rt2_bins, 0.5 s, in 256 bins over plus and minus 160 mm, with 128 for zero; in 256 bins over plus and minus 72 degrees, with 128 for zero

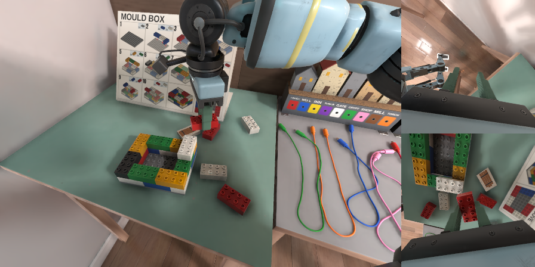R 534 -88 105, -1 0 -100, 100 1 -1, 31. L 378 400 151, 0 0 -100, 100 -5 0, 41. Base. Head -11 44. Camera 223 -16 369, 70 -14 -70, -20 -98 0

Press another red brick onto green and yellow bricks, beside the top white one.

0 126 189 123 128 128 94 255 128 128 128 128 128 128 160 128 128 128 128 128
